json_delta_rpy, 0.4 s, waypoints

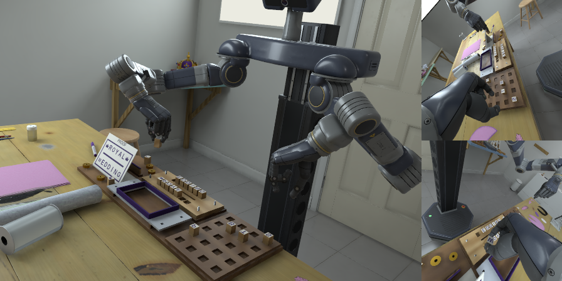R 452 -132 169, -12 -7 -99, -50 87 0, 5, tips 15 33 124, 15 62 126, 7 44 65, -10 42 58, -22 42 52. L 416 331 183, 0 0 -100, -31 95 0, 13, tips 15 -27 124, 15 -67 126, 7 -44 74, -10 -40 66, -21 -39 59. Base. Camera 1062 742 530, -66 -69 -32, -74 66 10

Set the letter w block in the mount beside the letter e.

{"right": {"position": {"x": -31.1, "y": 32.1, "z": -31.2}, "rotation": {"roll": -0.2, "pitch": 0.1, "yaw": 42.1}, "grip": 0.00, "thumb": {"thumb_x": 0.1, "thumb_y": 7.0, "thumb_z": -1.5}, "index": {"index_x": 1.0, "index_y": -6.0, "index_z": -1.5}, "middle": {"middle_x": -0.1, "middle_y": 0.0, "middle_z": -0.1}, "ring": {"ring_x": -0.1, "ring_y": 0.1, "ring_z": -0.1}, "little": {"little_x": 0.6, "little_y": -0.8, "little_z": 0.5}}, "left": {"position": {"x": -0.3, "y": 0.4, "z": 0.4}, "thumb": {"thumb_x": 0.1, "thumb_y": 0.0, "thumb_z": 0.0}, "index": {"index_x": -0.1, "index_y": 0.3, "index_z": -0.1}, "middle": {"middle_x": 0.0, "middle_y": -0.1, "middle_z": 0.2}, "ring": {"ring_x": -0.1, "ring_y": -0.4, "ring_z": -0.4}, "little": {"little_x": 0.2, "little_y": 0.1, "little_z": 0.0}}, "base": {"forward": 0.0, "left": 0.2, "turn_left": 0.0}}
